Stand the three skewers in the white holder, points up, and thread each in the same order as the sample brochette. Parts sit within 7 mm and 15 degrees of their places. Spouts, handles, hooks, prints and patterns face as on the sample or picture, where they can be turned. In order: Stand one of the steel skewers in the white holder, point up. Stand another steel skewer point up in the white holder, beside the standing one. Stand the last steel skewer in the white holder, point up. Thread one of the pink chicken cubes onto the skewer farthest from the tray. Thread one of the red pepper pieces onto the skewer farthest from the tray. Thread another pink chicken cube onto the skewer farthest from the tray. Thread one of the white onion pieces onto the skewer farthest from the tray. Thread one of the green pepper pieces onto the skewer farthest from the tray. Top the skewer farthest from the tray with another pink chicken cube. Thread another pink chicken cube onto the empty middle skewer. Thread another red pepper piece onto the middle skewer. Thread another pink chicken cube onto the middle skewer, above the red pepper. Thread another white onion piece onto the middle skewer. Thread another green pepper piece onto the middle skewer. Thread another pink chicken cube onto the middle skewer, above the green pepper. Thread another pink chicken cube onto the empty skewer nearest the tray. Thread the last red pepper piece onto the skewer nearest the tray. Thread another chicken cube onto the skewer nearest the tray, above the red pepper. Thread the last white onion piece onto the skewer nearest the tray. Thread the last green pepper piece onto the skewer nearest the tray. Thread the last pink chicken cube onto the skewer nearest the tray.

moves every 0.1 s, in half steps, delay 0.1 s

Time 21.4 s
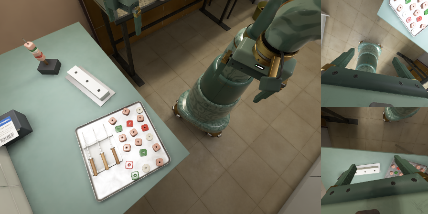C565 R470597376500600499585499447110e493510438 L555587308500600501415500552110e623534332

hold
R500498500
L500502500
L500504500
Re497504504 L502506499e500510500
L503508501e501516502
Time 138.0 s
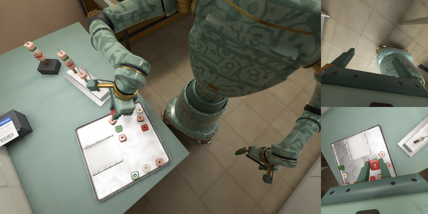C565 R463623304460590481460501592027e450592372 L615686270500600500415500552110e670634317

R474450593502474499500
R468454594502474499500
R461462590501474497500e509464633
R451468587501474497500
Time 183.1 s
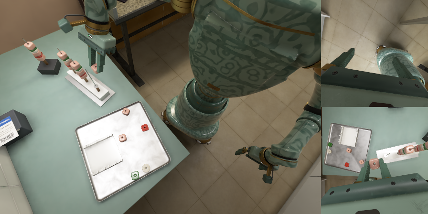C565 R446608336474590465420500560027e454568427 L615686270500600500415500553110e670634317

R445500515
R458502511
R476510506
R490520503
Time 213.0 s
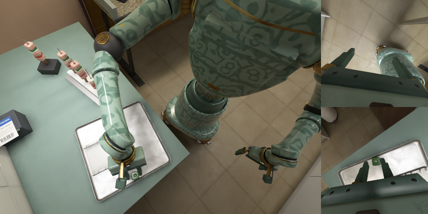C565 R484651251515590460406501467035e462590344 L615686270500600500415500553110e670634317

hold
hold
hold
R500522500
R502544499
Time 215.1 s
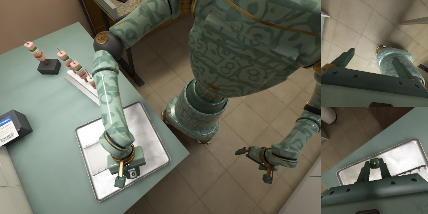C565 R482647255512590458404500472027e457587350 L615686270500600500415500553110e670634317

R465456588502528499500
R465458593502530499500
R461458595502530499500
R462460592502530499500
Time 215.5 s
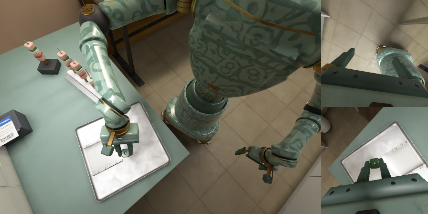C565 R475638271504590456400500491027e449581364 L615686270500600500415500552110e670634317

R462460592502530499500
R462460592503530501500
R461458595503530501500
R463460594502530499500
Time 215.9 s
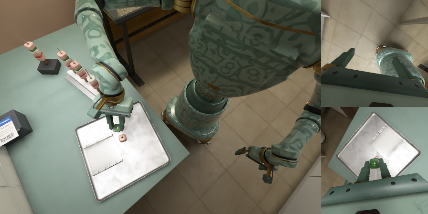C565 R466629292494590456401500514027e445575384 L615686270500600500415500552110e670634317

R463460594502532499500
R463460594502530499500
R463458594502530499500
R461458595502530499500
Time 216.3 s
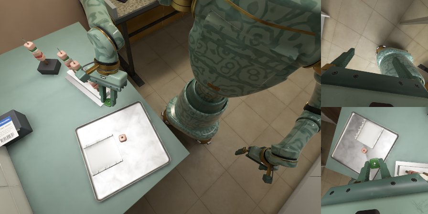C565 R458620312485590459407501536027e446570405 L615686270500600500415500553110e670634317

R462460592502530499500
R467464580502526499500
R474472563503520501500
R485484537501512502500
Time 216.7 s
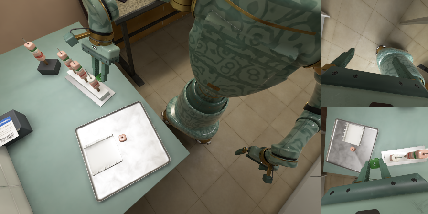C565 R450611332477590463417501555027e452569423 L615686270500600500415500552110e670634317

hold
R498500501
hold
R496500502500502500504
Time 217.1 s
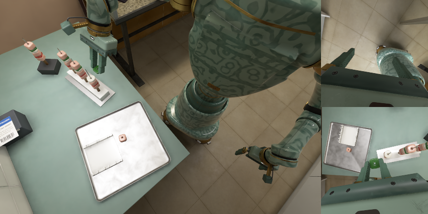C565 R448609336474590465420500559027e454569427 L615686270500600500415500552110e670634317

R479502507
R458504511
R445504515
R445502515500500500500
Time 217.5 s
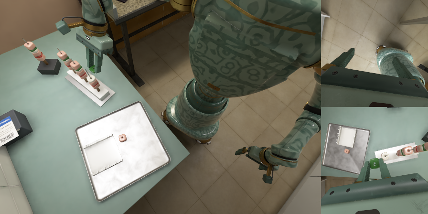C565 R443610337474590465420500560026e454569429 L615686270500600500415500553110e670634317

R460502510
R476508506
R488518504
R497530504
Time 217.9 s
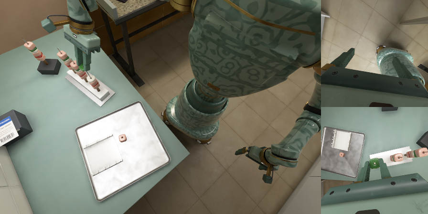C565 R434611339474590465420500560026e456569431 L615686270500600500415500553110e670634317

R501548502
R503566501
R503570501
R503560501
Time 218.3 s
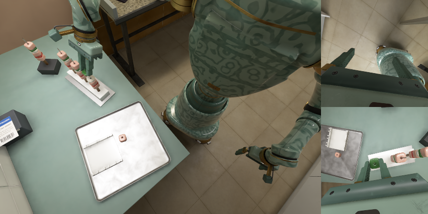C565 R434620340474590465420500560026e456570431 L615686270500600500415500553110e670634317

R501536502
hold
hold
hold
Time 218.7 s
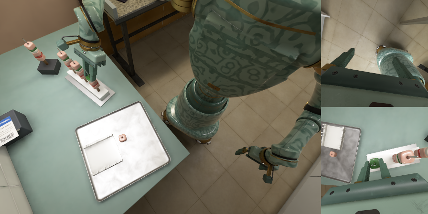C565 R434627340473590464420500560026e456570431 L615686270500600500415500553110e670634317

R500504500
R500502500502500499511
R500500500
hold
R502498499
